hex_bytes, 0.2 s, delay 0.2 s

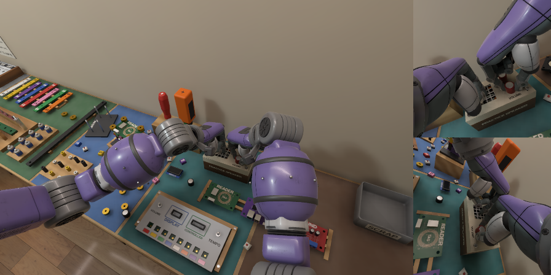R 53 546 412, 0 100 0, -56 0 83, 3, tips 15 34 124, 16 61 125, 7 44 64, -10 41 57. L 7 553 453, 27 96 3, -42 15 -89, 0, tips 21 -44 81, 17 -47 124, 6 -44 75, -10 -40 67. Base. Camera 630, -5 74 68, 100 7 0

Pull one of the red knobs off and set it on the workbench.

7FD7FE7EC800800800FFF800800800800800800800800800800800800800800800800800800FFF800800800800800800800800800800800800800800800
